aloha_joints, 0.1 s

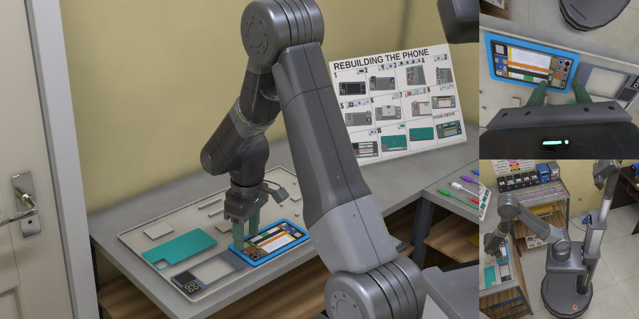R joints -14 44 96 -1 39 -25, 519 45 41, 0 -1 -100, -64 77 -1, 52. Torso joints 503. Base. Camera -556 429 866, 83 -28 -48, -32 -95 1
[-0.246, 0.776, 1.684, -0.021, 0.679, -0.429, 0.47, 0.503, 0.000, 0.000, 0.000]

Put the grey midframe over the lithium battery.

[-0.309, 0.759, 1.719, -0.021, 0.659, -0.690, 0.72, 0.503, 0.000, 0.000, 0.000]
